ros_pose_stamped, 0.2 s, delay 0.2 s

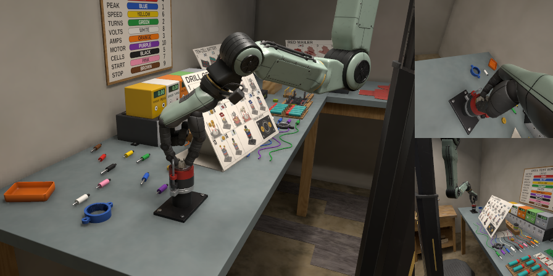R 469 253 130, 1 -8 -100, 99 13 0, 3, tips 20 40 148, 21 71 150, 8 53 83, -14 50 74. Base. Camera 304 975 443, 14 -93 -34, -99 -15 1
pose: {position: {x: 0.4686, y: 0.2528, z: 0.1297}, orientation: {x: 0.658, y: 0.751, z: -0.028, w: 0.032}}
gripper: {position: 0.0030}
thumb: {thumb_x: 0.0196, thumb_y: 0.0398, thumb_z: 0.1482}
index: {index_x: 0.0214, index_y: 0.0708, index_z: 0.1504}
middle: {middle_x: 0.0082, middle_y: 0.0530, middle_z: 0.0826}
ring: {ring_x: -0.0138, ring_y: 0.0495, ring_z: 0.0736}
base: {forward: 0.0000, left: 0.0000, turn_left: 0.000}

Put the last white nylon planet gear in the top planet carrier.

pose: {position: {x: 0.4687, y: 0.2519, z: 0.1279}, orientation: {x: 0.659, y: 0.751, z: -0.027, w: 0.032}}
gripper: {position: 0.0000}
thumb: {thumb_x: 0.0202, thumb_y: 0.0435, thumb_z: 0.1474}
index: {index_x: 0.0223, index_y: 0.0678, index_z: 0.1487}
middle: {middle_x: 0.0081, middle_y: 0.0530, middle_z: 0.0825}
ring: {ring_x: -0.0137, ring_y: 0.0490, ring_z: 0.0741}
